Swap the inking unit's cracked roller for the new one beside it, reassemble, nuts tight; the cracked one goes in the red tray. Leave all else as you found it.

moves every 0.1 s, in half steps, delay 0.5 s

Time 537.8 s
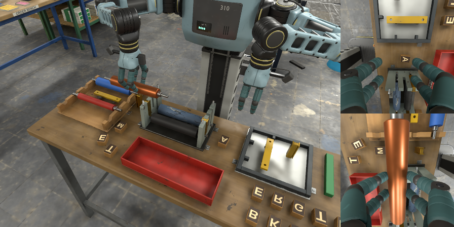C543 R464615413501600500544500590028t518478630i519522631m481522631r481478631e437574484 L561614387500600500455500411051t519533631i519466631m481466631r481533631e633578404

R376550520 L395530559477502512500
R389554520 L395544559479502513500
R407556515 L395556559478500513500
R435556513 L395568557478500513500
R457556508 L396578557478500513500
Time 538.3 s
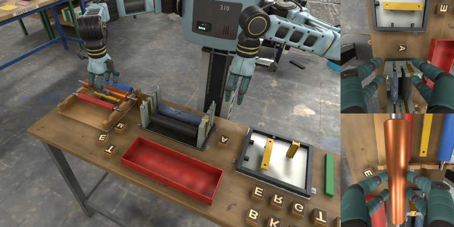C543 R437623417501600500544499590028t518478630i519522631m481522631r481478631e433577494 L549611393496600491456490411051t519533631i519466631m481466631r481533631e625576400

R479560504 L408586553481500512500
R494564501 L424592545483500511500
R503560501 L447596533488502508500
R505548502 L466596522492502506500
R505530502 L484584513
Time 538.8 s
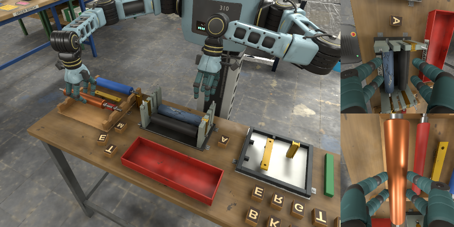C543 R413635421501600500545499589028t518478630i519522631m481522631r481478631e432581496 L525620405488596475457472414051t519533631i519466631m481466631r481533631e604579396

R505514502 L496568504
R505502502 L501552502
L504538503
L503524501
L503514501
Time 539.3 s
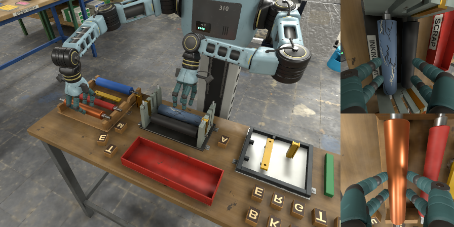C543 R410649422500600500545500589028t518478630i519522631m481522631r481478631e433586495 L509639414483592465459461418051t519533631i519466631m481466631r481533631e587587398

hold
R503498501
hold
hold
hold
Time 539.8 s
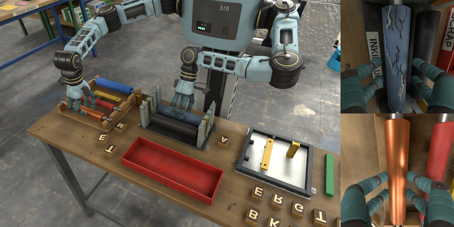C543 R410651422500600500545500589028t518478630i519522631m481522631r481478631e433587495 L508651415482591464459460418051t519533631i519466631m481466631r481533631e586593400

hold
L504500500
L506500499
Rt501533483i500451462
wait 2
R503500501t500527488i500457473m500457472r500543473 Lt500495500i500505500m500505500r500495500
Rt500511497i500481493m500481493r500519493 L503498501t500488500i500512500m500512500r500488500
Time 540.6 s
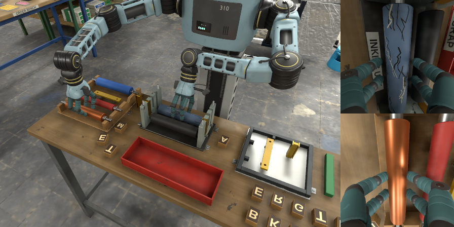C543 R410651422500600500545500589028t518478630i519522631m481522631r481478631e433587495 L508652414482591464459460418051t519533631i519466631m481466631r481533631e586593400

Rt500499500i500501500m500501500r500499500 Lt500488500i500512500m500512500r500488500
Rt500497500i500503500m500503500r500497500 Lt500488500i500513500m500512500r500488500
Rt500496500i500504500m500504500r500496500 Lt500495499i500508498m500507499r500492498
Rt500490500i500510500m500510500r500490500 L503500501t500480492i500530487m500529488r500470487
Rt500490500i500510500m500510500r500489500 Lt500467483i500547470m500546471r500453471
Rt500494500i500506500m500507500r500493500 Lt500463479i500552462m500551463r500448463
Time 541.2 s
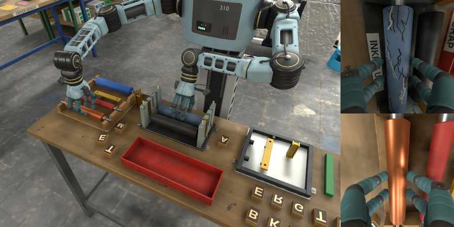C543 R410651422500600500545500589029t519478630i519522631m481522631r481478631e433587494 L509652414482591464459460418043t519529631i519470631m481470631r481530631e587593400

Rm500502500r500498500 Lt500464480i500551463r500449464
Rt500500501 Lr500450464
Lt500465481
hold
hold
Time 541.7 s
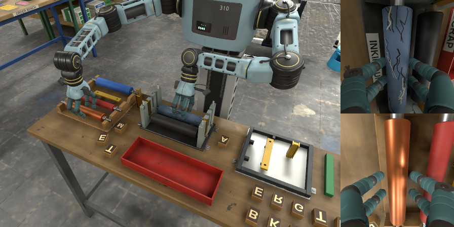C543 R410652421500600500545500590047t519468630i519531631m481531631r481469631e433587494 L509651414482591464459460418033t519524631i519475631m481475631r481525631e587593400

R504492503
R504486503
R503470501
R504458503e497480499 L503498501
R507456510e494476510 L503494501
R512464523e489482523 L503486501
R523474546 L503470501
R535478570 L503450501
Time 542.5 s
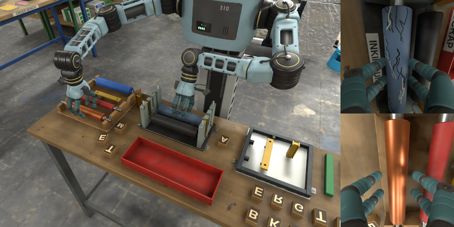C543 R410651422500600500545500589051t519466631i519534631m481534631r481466631e433587495 L509651414482591464459460418032t519524630i519475631m481476631r481524631e587593400

R548482599 L502430504
R558484621 L504412503e496458493
R566488637 L502388504e492444493
R568492640 L503374501
R565498629 L501386493
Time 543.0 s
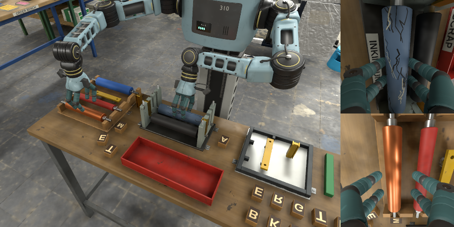C543 R412644425500600500545500590051t519466631i519534631m481534631r481466631e431583499 L509650414482592464459460418032t519524630i519475631m481475631r481524631e587592400

R555502609 L500416482
R539508579 L496444462504500498500
R526510552 L492460439505500497500
R516516528 L486474413507500496500
R509522513 L483484394509500496500
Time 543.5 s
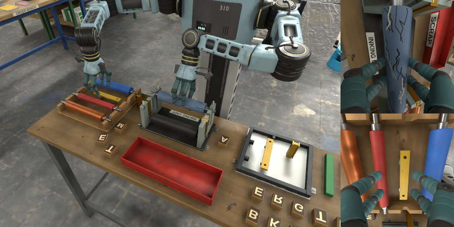C543 R423641449499600499545501589051t519466631i519534631m481533631r481466631e428580526 L509631414482591464459460418032t518524630i519475631m481475631r481524631e586583398

R504520504 L483494381509500496500
R502512504 L483502377509502496500
L482514375509502496500
R504500503 L481526377509502496500
R503500501 L480538376509500496500
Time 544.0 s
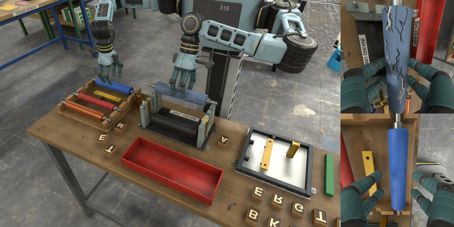C543 R432642465500600500545501589051t519466631i519533631m481533631r481467631e431578541 L507619405483593467458463417032t518524630i519475631m481475631r481524631e587578397

L481548377509500496500
L485556389509500496500
L487562408505502497500
L492566435504500498500
L496566457
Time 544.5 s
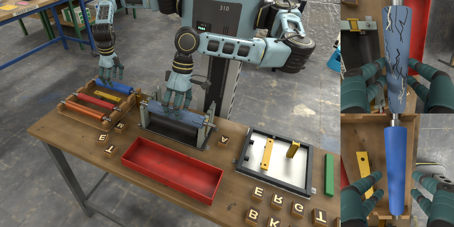C543 R432645465500600500545500589051t519466631i519533631m481533631r481466631e431578541 L502621379487596475456472415032t518524630i519475631m481475631r481524631e585578398

L501556479
L501540493498500501500
L503522501
hold
L504500503
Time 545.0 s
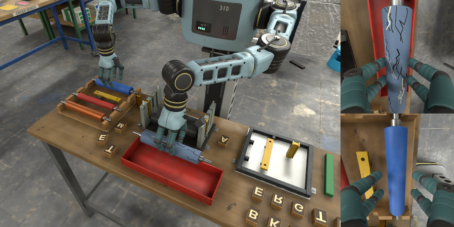C543 R432646465500600500545500590051t519466631i519533631m481533631r481466631e431578541 L498633357491598483454480413032t518524630i519475631m481475631r481524631e571581403

hold
Lt500466482i500551462m500550462
L504496503
hold
hold
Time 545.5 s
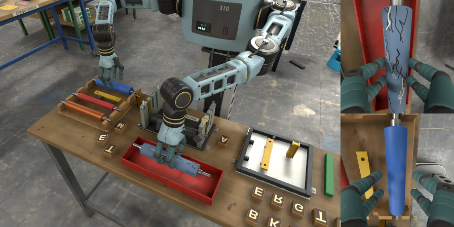C543 R432645465500600500545500589051t519466631i519533631m481533631r481466631e431578541 L497642354491598483454480413032t518524630i519475631m481475631r481524631e567584406

hold
hold
L504494504
hold
hold
L506496504
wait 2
R503514501 L503506505
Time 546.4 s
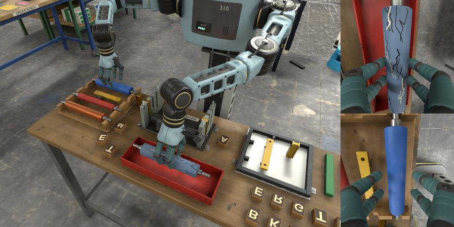C543 R432645465500600500545500589051t519466631i519533631m481533631r481467631e431578541 L497642354491598482454480413032t518524630i519475631m481475631r481524631e567584406

R503530501 L502518508501502502500
R502538499 L500538509
R502532499 L501550506
R504522500 L504552503
L504542503
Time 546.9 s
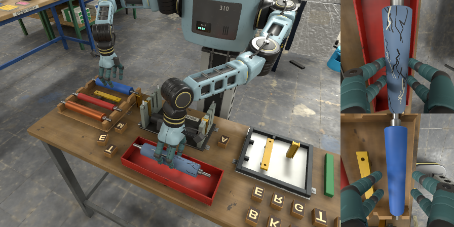C543 R432645465500600500545500589051t519466631i519533631m481533631r481466631e431578541 L497642354491598482454480413032t518524630i519475631m481475631r481524631e567584405

R504504503 L504526503
L504512503
hold
R503498501
hold
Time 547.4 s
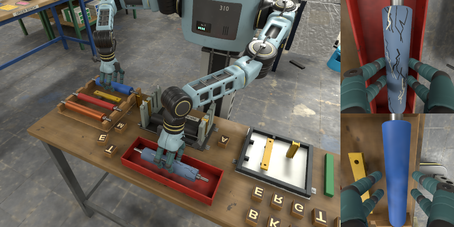C543 R432652465500600500545500590051t519466631i519533631m481533631r481466631e431580540 L497651355490598483454480414032t518524630i519475631m481475631r481524631e566588407

hold
hold
Rt500506500i500494500m500494500r500506500 L504500503t500473489i500543475m500542475r500459477
Rt500512500i500488500m500488500r500512500 Lt500490497i500517495m500516495r500484495
Rt500512500i500488500m500488500r500512500 Lt500501500i500499500m500499500r500501500
Rt500513500i500488500m500488500r500512500 Lt500503500i500497500m500497500r500503500
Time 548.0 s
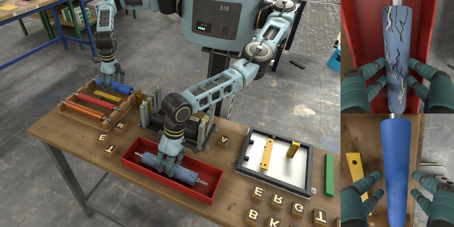C543 R432653465500600500545500590051t519466631i519533631m481533631r481466631e431580540 L497655354490598483454480414032t518524630i519475631m481476631r481524631e565590408

Rt500508497i500490497m500490497r500510497 Lt500504500i500496500m500496500r500504500
Rt500522491i500468486m500468486r500532486 Lt500502500
Rt500534481i500452469m500452468r500547469 Lt500501500
Rt500538479i500449463m500449463r500551464
Rm500449463
Rt499536480i500449463
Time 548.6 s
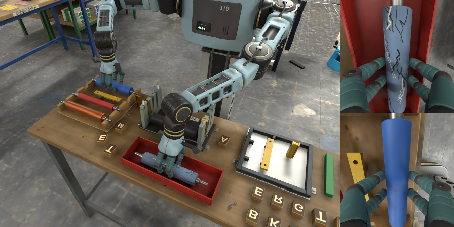C543 R432652465500600500545500590036t519475633i519526632m481526632r481474632e431580540 L497655354490598483454480414038t518527630i519472632m481473631r481527631e565590408

L504496503
L504492503
R503496501 L504484503
L505470502
L508458503
R503490501 L515456504498496501500t500501501
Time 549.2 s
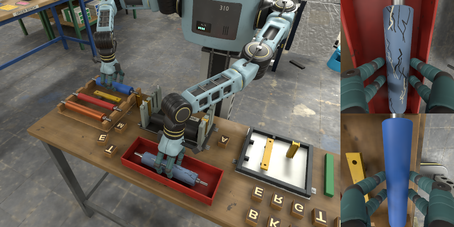C543 R432653465500600500545500590033t519476630i519525631m481525631r481476631e431580540 L497655355490598483454480414042t518529630i519470632m481470631r481529631e565590408

R503482501 L527462504499490503500
R503466501 L551468508498478505500
R504452500 L577470511500466509500
R509436496 L610470514500452513500
R520428490498500501500 L635470515499440516500
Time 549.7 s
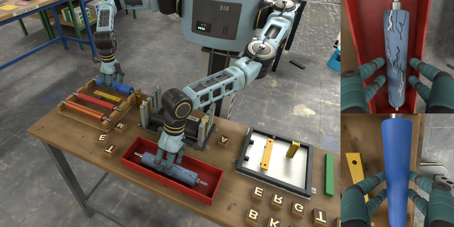C543 R432653465500600500545500589033t518476630i519525631m481525631r481476631e431580540 L497650355490598483454480414042t518529630i519470632m481470631r481529631e566588407

R537426479496500504500 L650472519500434518500
R555426468494500505500 L655472519501432520500
R576426455490500507500 L657474518502432521500
R593428444488500508500e483496435 L658476517501432524500
R603430437487500509500e484494419 L661480518501432524500
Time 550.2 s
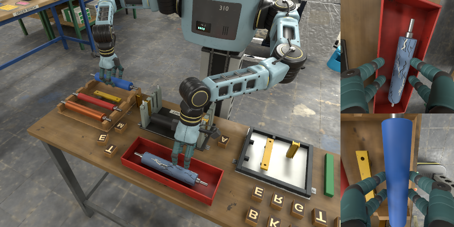C543 R432645465500600500545500589033t518476630i519525631m481525631r481476631e431579541 L511643356488597479475476406043t518530631i519470632m481470631r481529631e585587399

R606434435487500509500 L662482519503432523500
R606440435487500509500 L662484519504434525500
R605448438486498507500 L660484520504434525500
R605456436486498507500t500535481i500449462m500449462 L662486519503434528500
R605460438486498507500 L658488521503436528500
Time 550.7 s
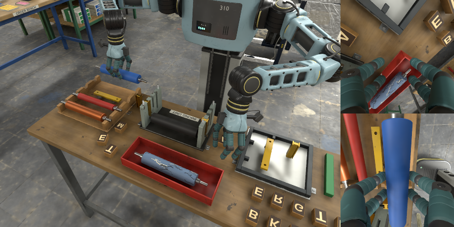C543 R446629456495600494545508589033t518476630i519525631m481525631r481476631e430578535 L543637359485595471527476407043t518530631i519470632m481470631r481529631e620587400

R605466436487500509500e528484374 L644492519504442525500
R605472436485500510500e537480378 L621496518504452521500
R605482436484500508500 L587500512503466514500
R605488436486498507500 L556502510503478510500
R603492437486498507500 L530502507501488506500
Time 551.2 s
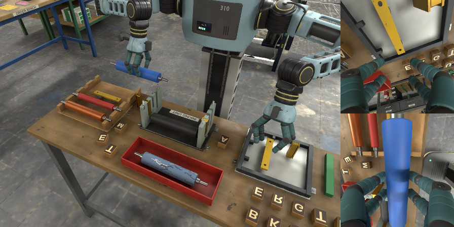C543 R468618441489598484543519588033t518476630i519525631m481525631r481476631e428577512 L577634362482592465571487431043t518530631i519470632m481470631r481529631e651581417

R601498438486498507500 L513500504
R592504447486500507500
R577512457487500506500
R553518471491500504500
R533524481495498503500
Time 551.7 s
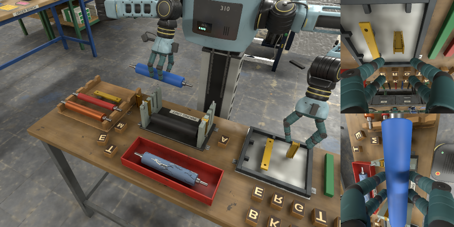C543 R490614426482595474541531586033t518476630i519525631m481525631r481476631e436573486 L598634365481590461589499454043t518530631i519470632m481470631r481529631e664572437

R513530491
R504534498
R501532502
R500524504
R500514504
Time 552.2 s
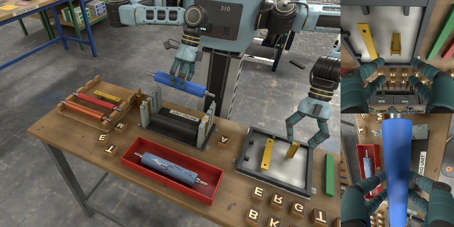C543 R507616415477592467539540583033t518476630i519525631m481525631r481476631e451572468 L599634365481590461590500456043t518530631i519470632m481470631r481529631e665572439

R500506504
hold
hold
hold
hold
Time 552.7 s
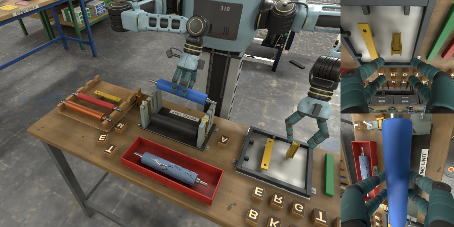C543 R508623414477591466539540583033t518476630i519525631m481525631r481476631e452575466 L599634365481590461590500456043t518530631i519470632m481470631r481529631e665572439

hold
R497498504 L497498504
L495498503
hold
R498496505
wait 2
Rt501535482i499449462m499449461r499549465
R499500503
